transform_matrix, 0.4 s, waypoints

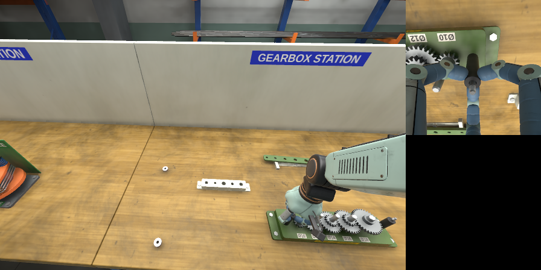R 292 -67 83, -1 0 -100, 53 85 -1, 15, tips 0 -17 131, 13 7 132, -14 8 131. Base. Camera 58 215 646, 75 4 -66, 6 -100 0
matrix: -0.847 0.531 -0.009 0.292 0.531 0.847 -0.003 -0.067 0.006 -0.007 -1.000 0.083; gripper: 0.015; thumb: 0.000 -0.017 0.131; index: 0.013 0.007 0.132; middle: -0.014 0.008 0.131
base: 0.000 0.000 0.000

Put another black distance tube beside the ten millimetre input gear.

gripper: 0.086; thumb: 0.000 -0.061 0.149; index: 0.051 0.030 0.151; middle: -0.052 0.031 0.150
